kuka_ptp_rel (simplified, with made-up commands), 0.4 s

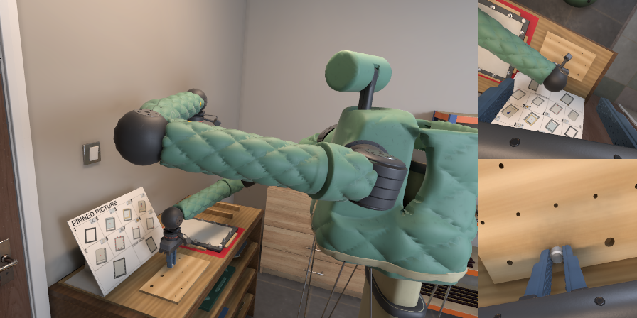R joints 55 34 -80 99 59 -84 75, 713 -85 38, 0 0 -100, 19 98 1, 16. L joints 100 21 -85 110 -79 95 -90, 634 -97 511, 0 0 -100, 0 100 0, 110. Torso joints 857. Base. Camera 317 983 794, 13 -96 -25, -99 -15 6

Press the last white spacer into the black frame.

R: PTP_REL {A1 1.68, A2 1.28, A3 0.13, A4 2.44, A5 1.67, A6 -1.38, A7 0.84}
R: GRIP(0.3)
